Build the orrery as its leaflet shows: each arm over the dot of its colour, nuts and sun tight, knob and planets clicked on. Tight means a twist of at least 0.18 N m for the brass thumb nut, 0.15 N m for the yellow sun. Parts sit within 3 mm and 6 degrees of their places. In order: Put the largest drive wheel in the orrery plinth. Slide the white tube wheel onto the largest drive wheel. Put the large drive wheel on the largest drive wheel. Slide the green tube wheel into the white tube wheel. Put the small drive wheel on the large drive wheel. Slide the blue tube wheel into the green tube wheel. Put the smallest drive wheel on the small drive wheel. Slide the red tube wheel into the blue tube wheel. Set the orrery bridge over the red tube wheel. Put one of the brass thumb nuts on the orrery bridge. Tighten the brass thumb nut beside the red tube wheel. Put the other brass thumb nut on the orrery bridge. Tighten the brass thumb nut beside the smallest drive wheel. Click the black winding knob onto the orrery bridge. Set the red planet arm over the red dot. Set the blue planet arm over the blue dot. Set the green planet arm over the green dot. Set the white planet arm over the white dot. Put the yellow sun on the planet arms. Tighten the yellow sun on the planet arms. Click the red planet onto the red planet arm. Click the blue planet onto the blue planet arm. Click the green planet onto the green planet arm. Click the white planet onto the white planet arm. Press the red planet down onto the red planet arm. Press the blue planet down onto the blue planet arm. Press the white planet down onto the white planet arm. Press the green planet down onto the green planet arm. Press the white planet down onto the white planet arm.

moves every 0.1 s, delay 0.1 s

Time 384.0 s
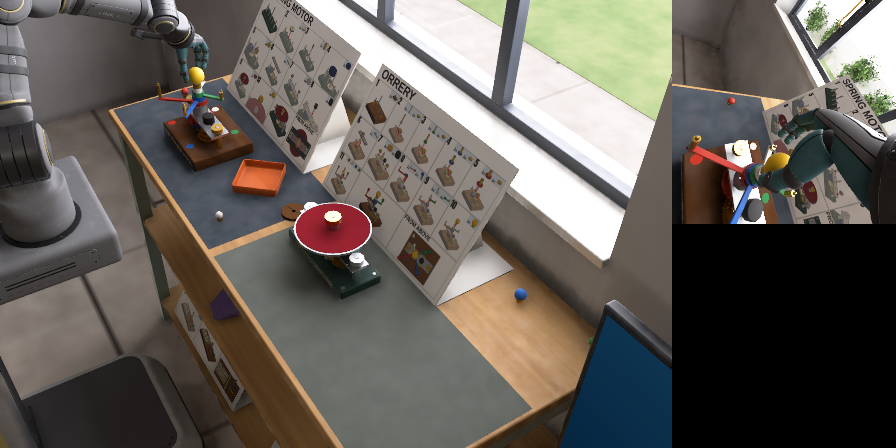C542 R422721626500600500538500592052t513504604i520569605m505569605e356648555

R516500517t500506500
R522500510t498505500
R525499501t497504500
R525499491t495502500
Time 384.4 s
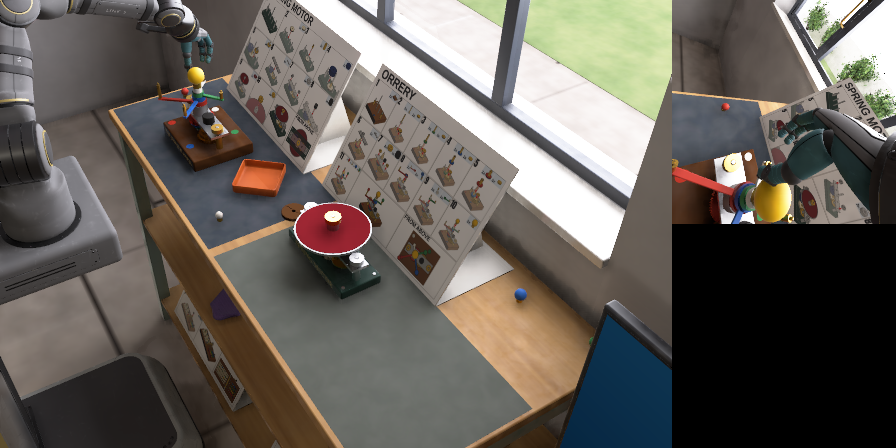C542 R424721632500600500538500592046t517510604i520569605m505569605e358652560

R520499482t494500500
R513500476t493497500
R502501474t495494500
R492501476t497492500
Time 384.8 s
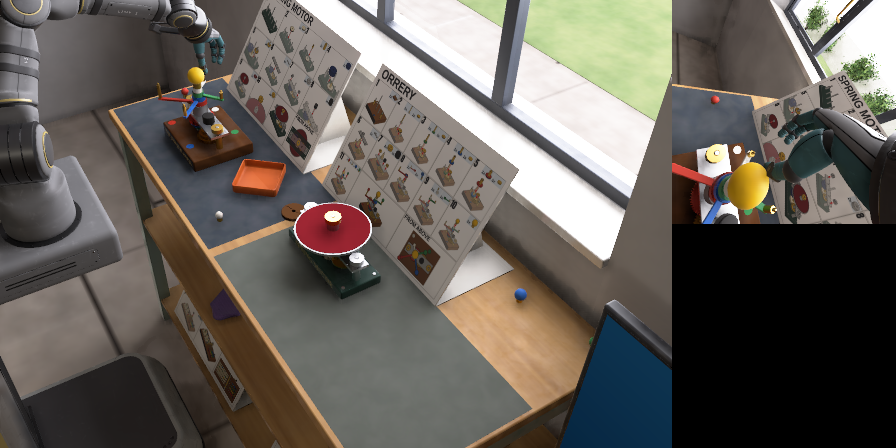C542 R431721629500600500539500592039t512516604i520569605m505569605e362652560

R484500482t500492500
R479499489t502493500
R477499498t504494500
R478500507t506497500
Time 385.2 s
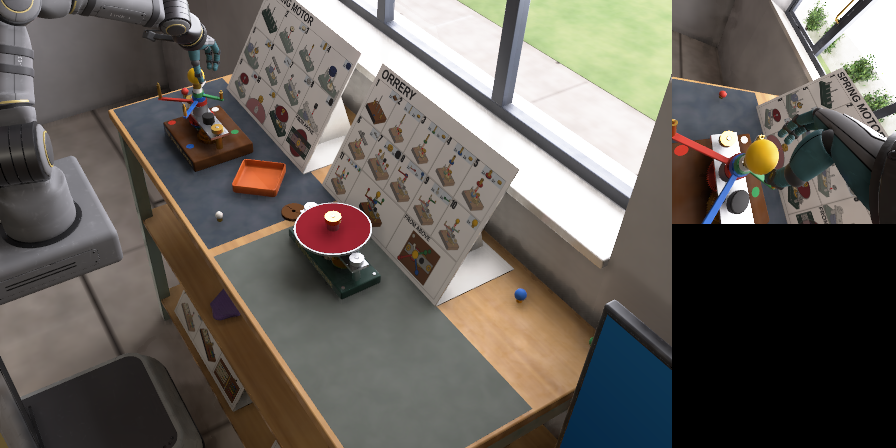C542 R428721622500600500538500592047t507508604i520569605m505569605e360648556

R483500514t506500500
R490500520t504502500
R499500522t503504500
R508500522t501505500
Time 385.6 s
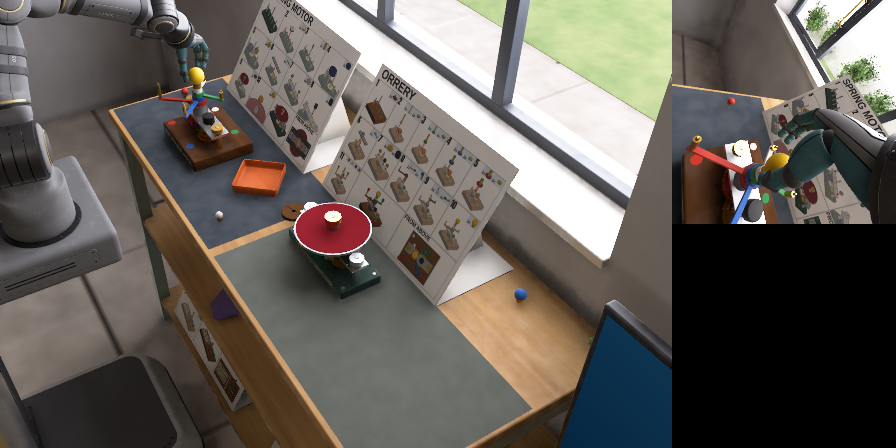C542 R421721626500600500538500592052t514504604i520569605m505569605e356648555

R516500517t500505501
R522500510t498505501
R525500501
R525500491t494503500
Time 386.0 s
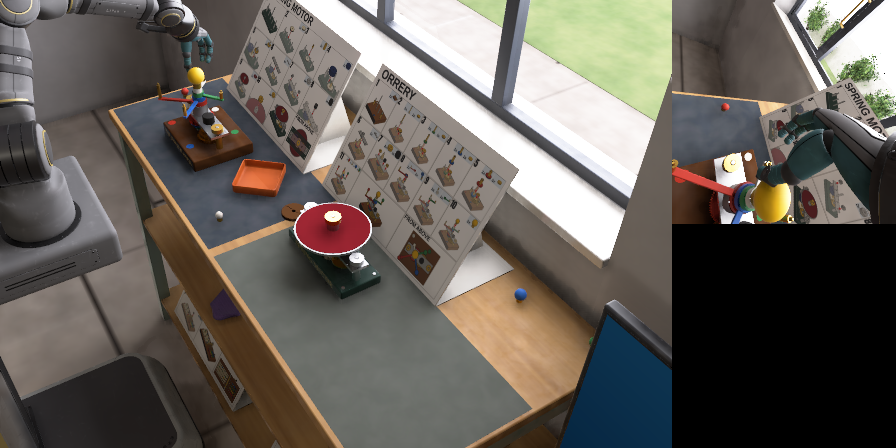C542 R424721632500600500538500592047t518509605i520569605m505569605e358652560

R521499487t493500500
R513500488t493498499
Rt494495499
Rt497495499
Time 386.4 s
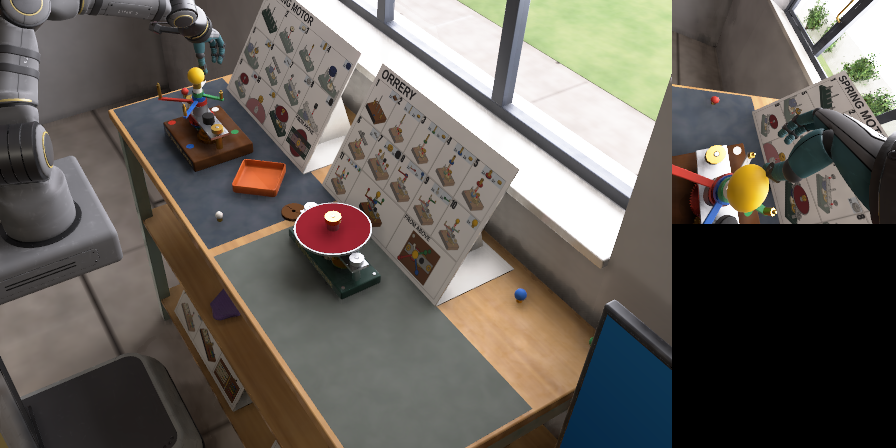C542 R431721630500600500539500592042t512514605i520569605m505569605e362653561

Rt500496500
hold
Rt502497500
Rt503497500
R500499494t503497501
R500499487t503496501
